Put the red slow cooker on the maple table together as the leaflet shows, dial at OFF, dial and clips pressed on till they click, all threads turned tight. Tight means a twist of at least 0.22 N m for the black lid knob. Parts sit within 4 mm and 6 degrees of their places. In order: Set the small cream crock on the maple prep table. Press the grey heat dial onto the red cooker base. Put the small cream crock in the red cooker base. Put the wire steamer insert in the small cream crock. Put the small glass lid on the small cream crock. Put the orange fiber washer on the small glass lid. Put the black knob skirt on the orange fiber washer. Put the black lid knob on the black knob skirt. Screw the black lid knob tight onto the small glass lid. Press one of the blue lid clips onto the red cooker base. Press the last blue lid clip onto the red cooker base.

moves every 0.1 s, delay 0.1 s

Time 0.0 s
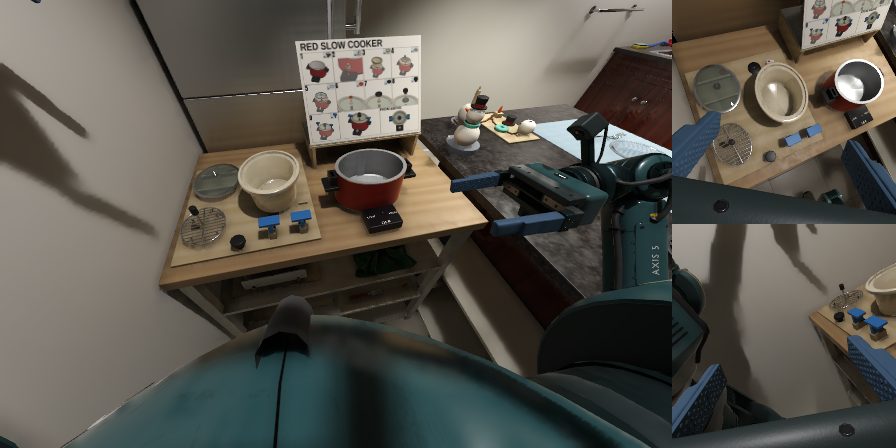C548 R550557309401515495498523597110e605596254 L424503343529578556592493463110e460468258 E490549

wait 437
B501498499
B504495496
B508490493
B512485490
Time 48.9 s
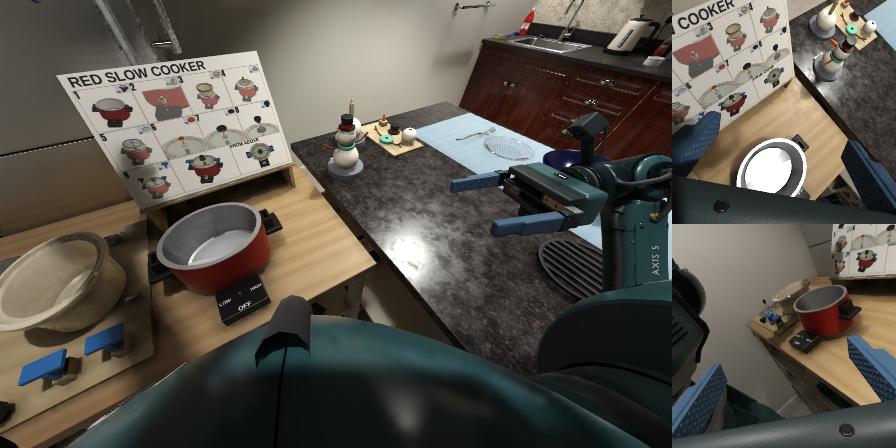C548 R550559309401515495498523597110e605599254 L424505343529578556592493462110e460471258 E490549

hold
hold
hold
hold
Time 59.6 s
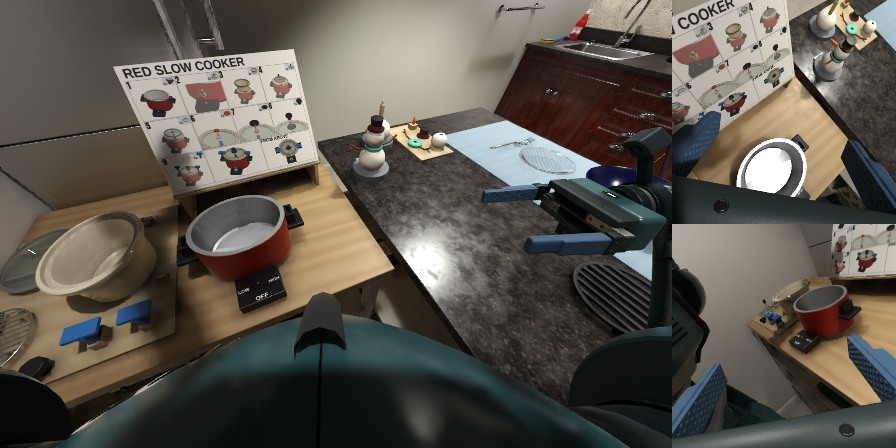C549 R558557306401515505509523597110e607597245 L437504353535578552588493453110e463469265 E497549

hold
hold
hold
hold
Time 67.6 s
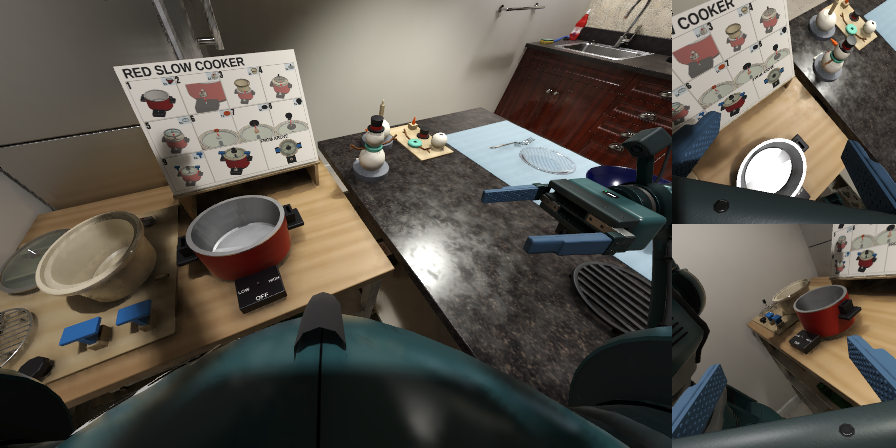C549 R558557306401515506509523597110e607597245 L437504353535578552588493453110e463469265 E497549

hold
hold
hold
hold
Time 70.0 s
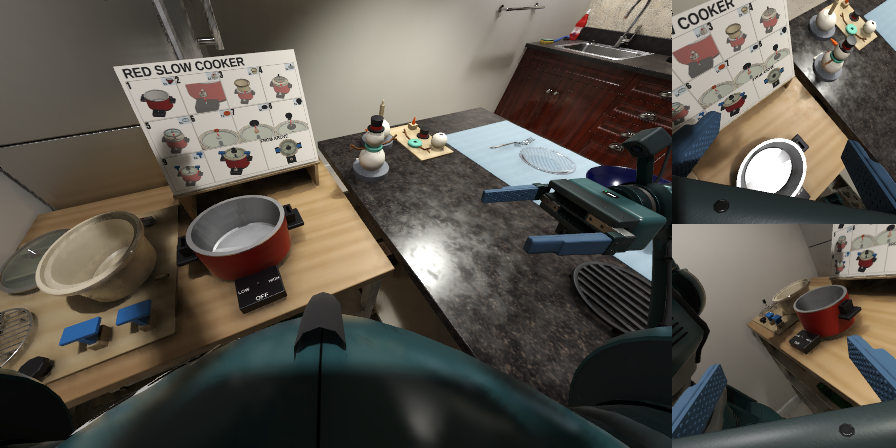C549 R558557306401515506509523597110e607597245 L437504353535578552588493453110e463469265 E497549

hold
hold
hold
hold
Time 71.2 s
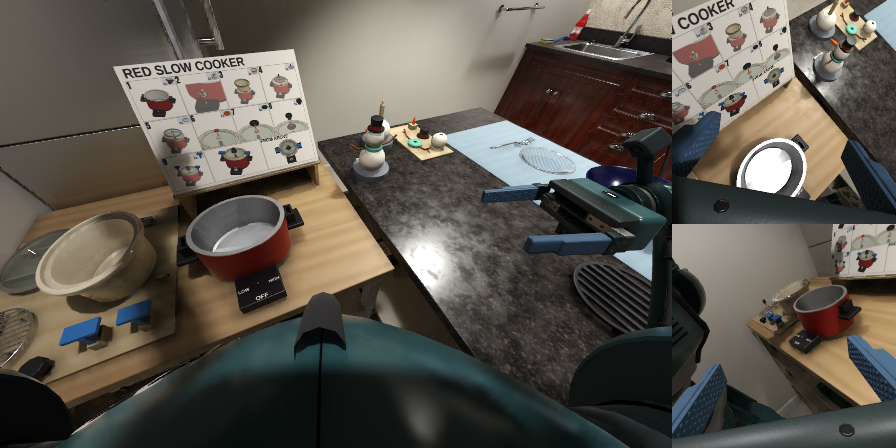C549 R558557306401515505509523597110e607597245 L437504353535578552588493453110e463469265 E497549

hold
hold
hold
hold
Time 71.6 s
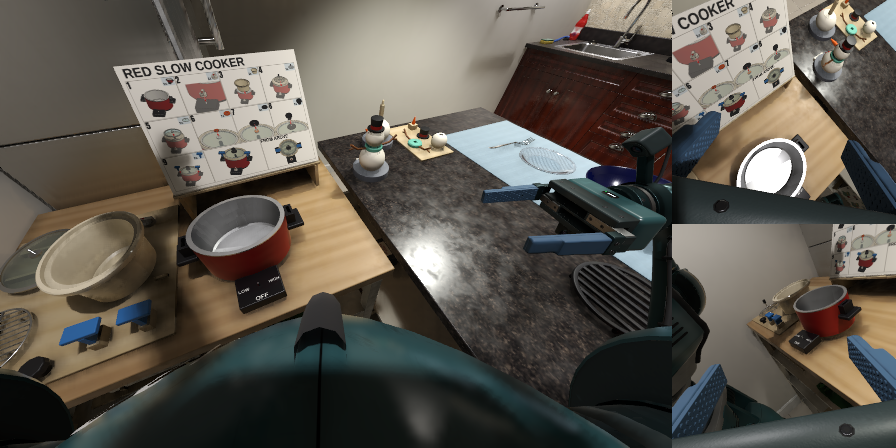C549 R558557306401515505509523597110e607597245 L437504353535578552588493453110e463469265 E497549

hold
hold
hold
hold
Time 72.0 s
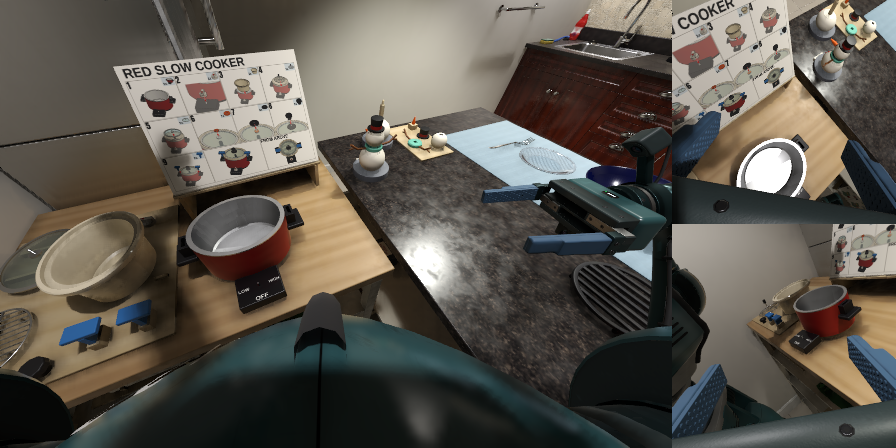C549 R558557306401515506509523597110e607597245 L437504353535578552588493453110e463469265 E497549

hold
hold
hold
hold
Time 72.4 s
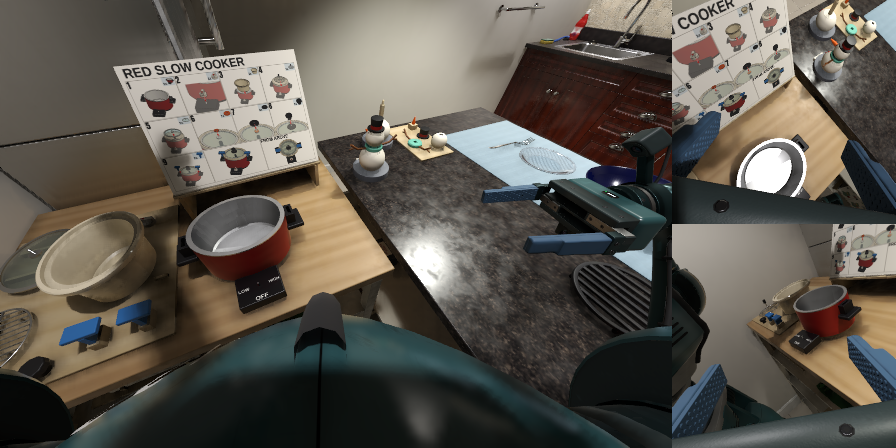C549 R558557306401515506509523597110e607597245 L437504353535578552588493453110e463469265 E497549

hold
hold
hold
hold
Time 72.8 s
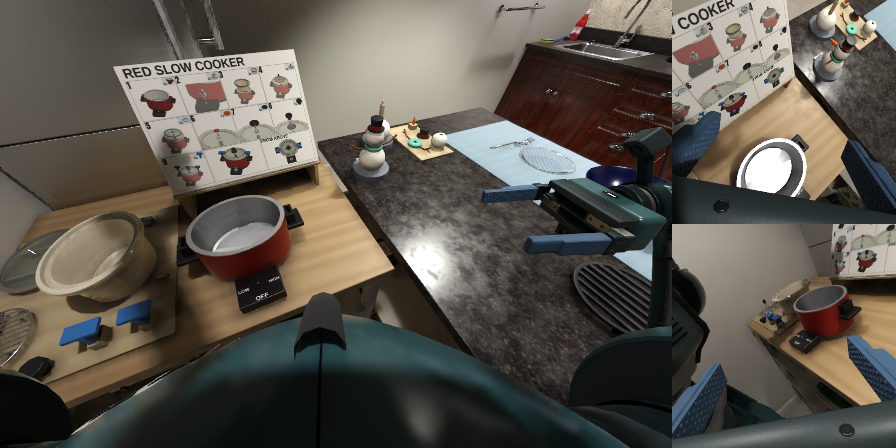C549 R558557306401515506509523597110e607597245 L437504353535578552588493453110e463469265 E497549

hold
hold
hold
hold
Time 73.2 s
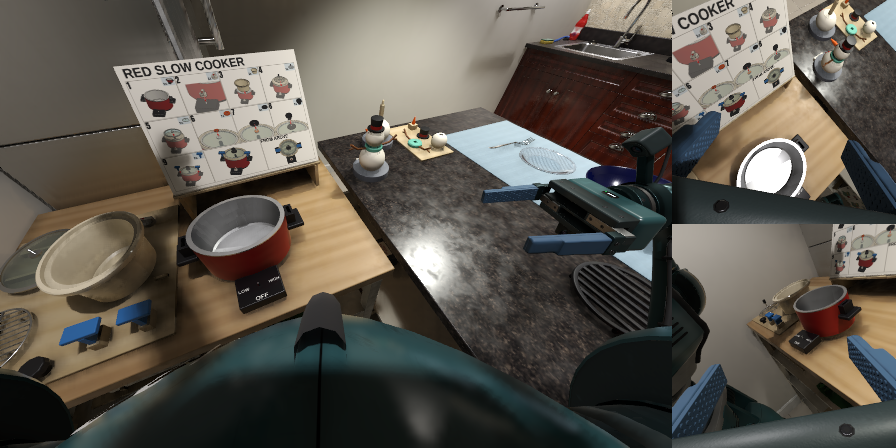C549 R558557306401515505509523597110e607597245 L437504353535578552588493453110e463469265 E497549

hold
hold
hold
hold
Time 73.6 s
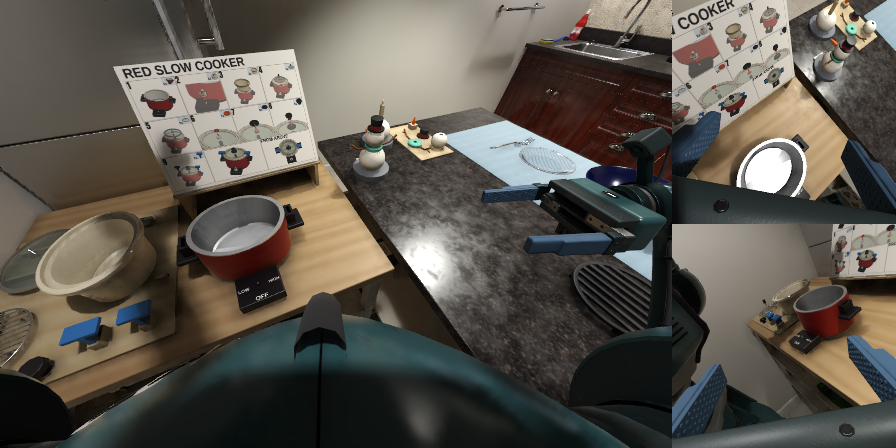C549 R558557306401515505509523597110e607597245 L437504353535578552588493453110e463469265 E497549

hold
hold
hold
hold
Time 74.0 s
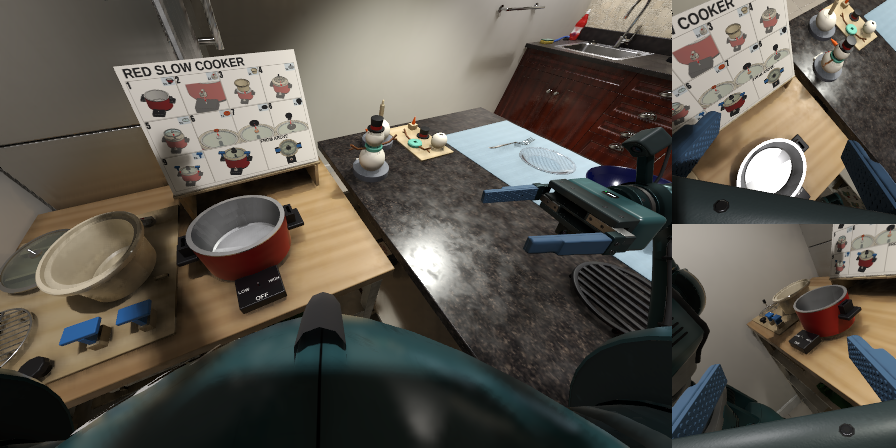C549 R558557306401515505509523597110e607597245 L437504353535578552588493453110e463469265 E497549

hold
hold
hold
hold
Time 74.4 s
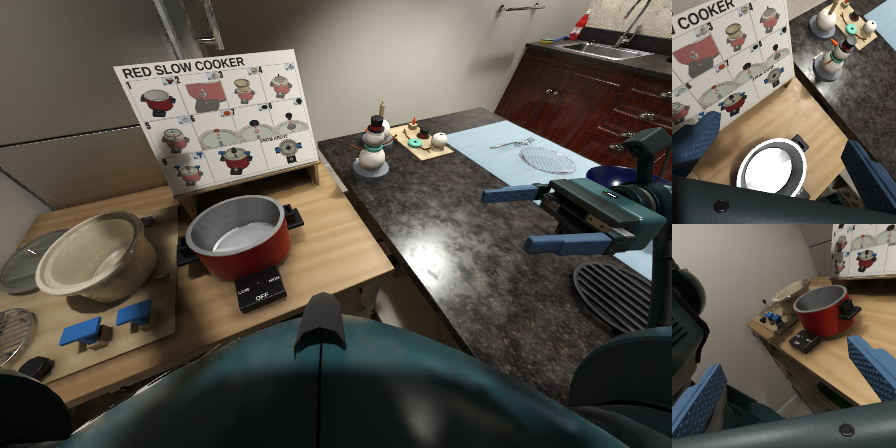C549 R558557306401515506509523597110e607597245 L437504353535578552588493453110e463469265 E497549

hold
hold
hold
hold
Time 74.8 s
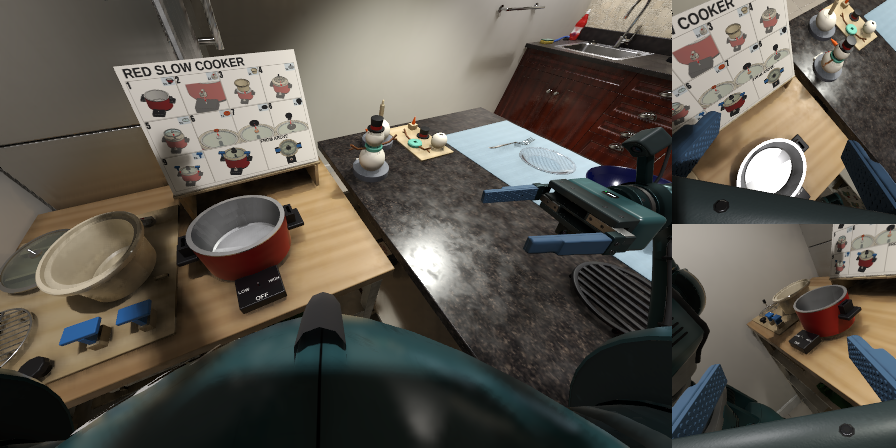C549 R558557306401515506509523597110e607597245 L437504353535578552588493453110e463469265 E497549

hold
hold
hold
hold
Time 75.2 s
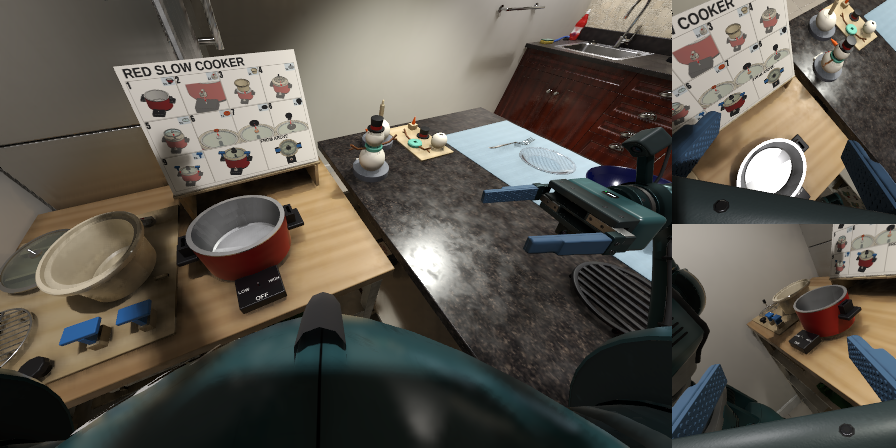C549 R558557306401515506509523597110e607597245 L437504353535578552588493453110e463469265 E497549

hold
hold
hold
hold
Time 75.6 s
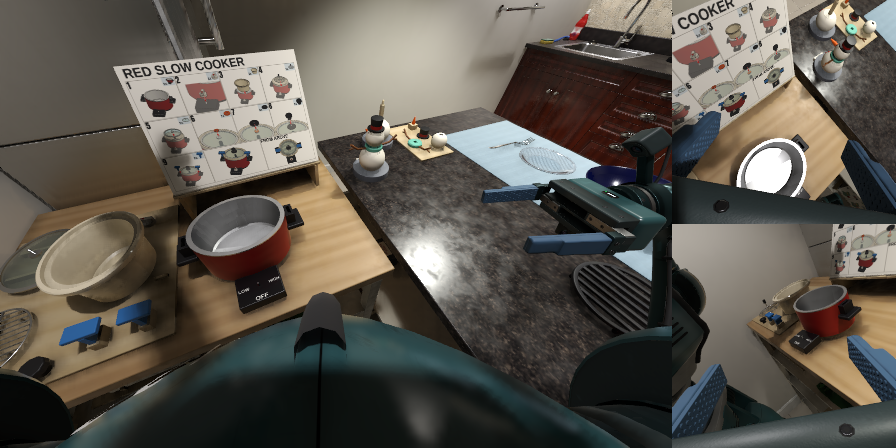C549 R558557306401515505509523597110e607597245 L437504353535578552588493453110e463469265 E497549

hold
hold
hold
R499498502 L500500500500500500476
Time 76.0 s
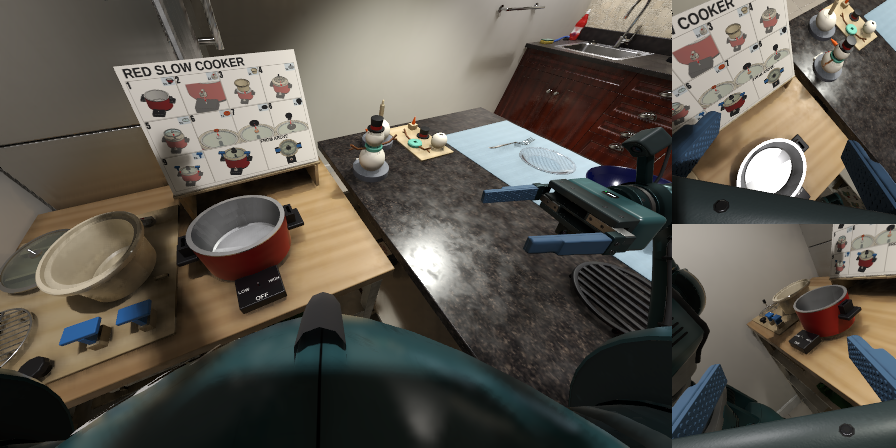C549 R558557306401515505509523597110e607597245 L437504353535578552588493453110e463469265 E497549

R494490511502498500500
R489481522504495500500
R485474531505493499500
R482472537505493500500
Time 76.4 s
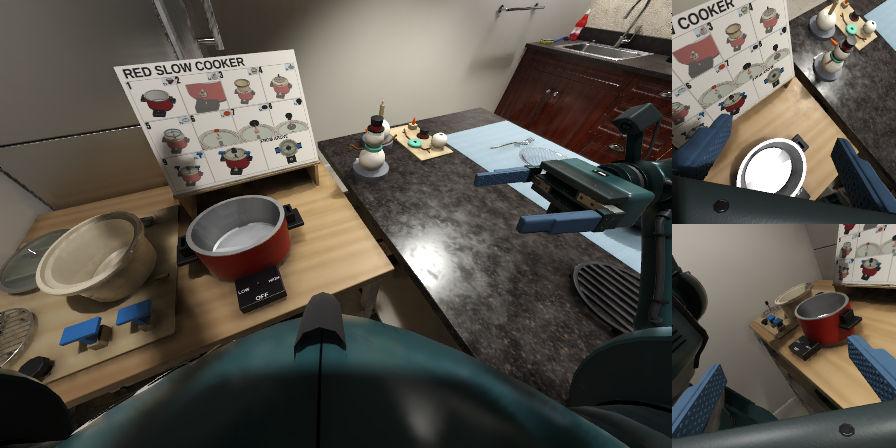C549 R554550315401516500503518598110e610592259 L437504354535578552588493453086e463469265 E497549

R480475540505493500500e493479556
R478481543506493500500e484481556
R477488545506493500500e478482552
R477493547506493501500e473482548
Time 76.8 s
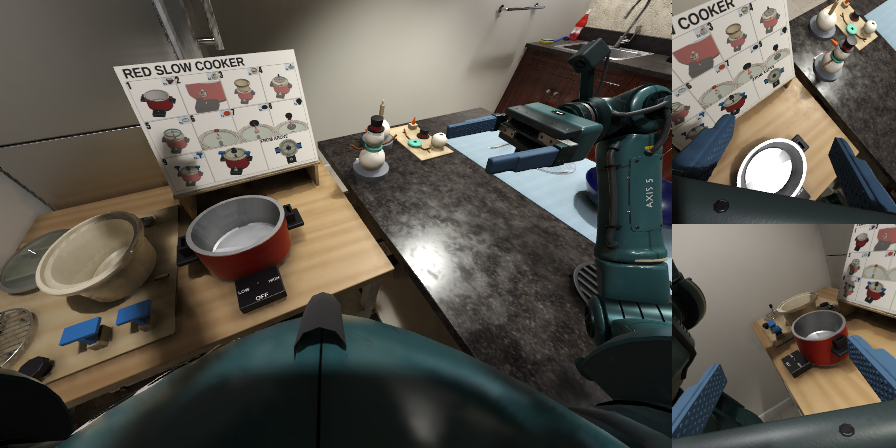C549 R545542333402517490491510599110e604583282 L437504353535578552588493453086e463469265 E497549

R477497547506493501500e470481544
R477500546506493501500
R479500541505494500500
R483500532504495500500
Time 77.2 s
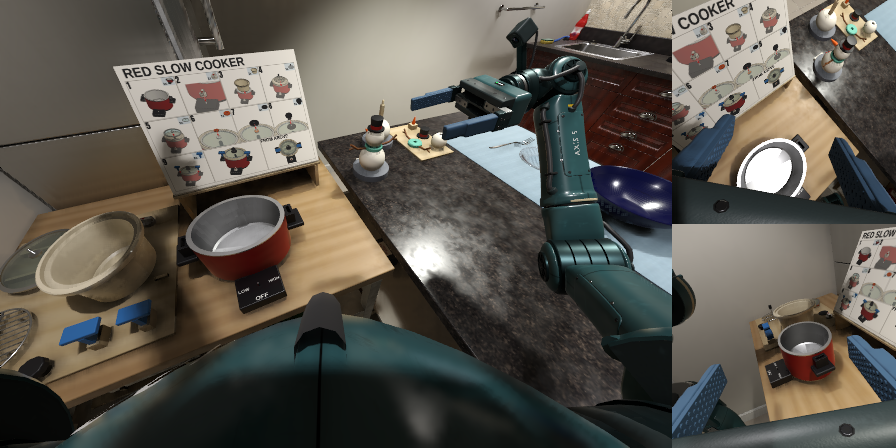C549 R535541352403517480480502598110e592573300 L437504354535578552588493453086e463469265 E497549

R490500518
R496501506
hold
hold
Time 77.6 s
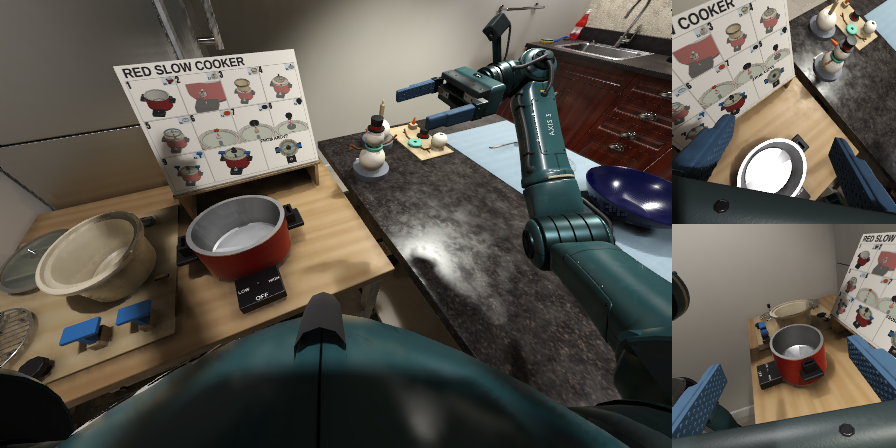C549 R533541357404517478478500598110e588570304 L437504353535578552588493453086e463469265 E497549

hold
hold
hold
L498500500
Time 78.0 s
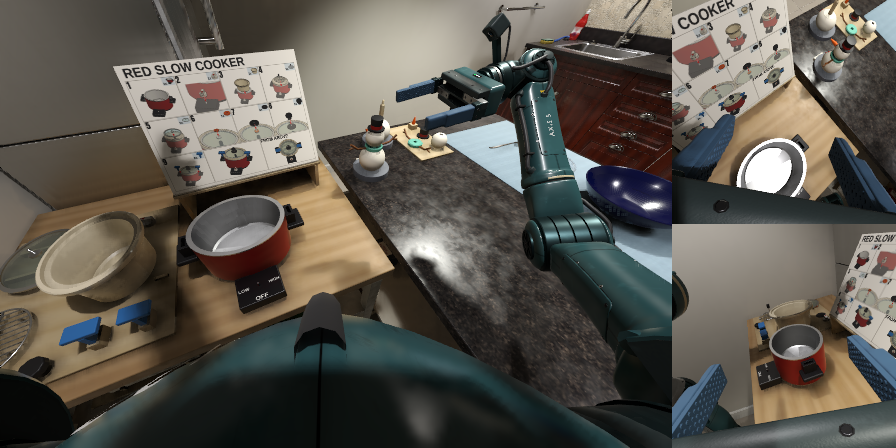C549 R533541357404517479478500598110e588570303 L437504353535578552588493453086e463469265 E497549

L492499499499498503500
L480497497496494507500
L466494494493490511500
L451490490491485515500
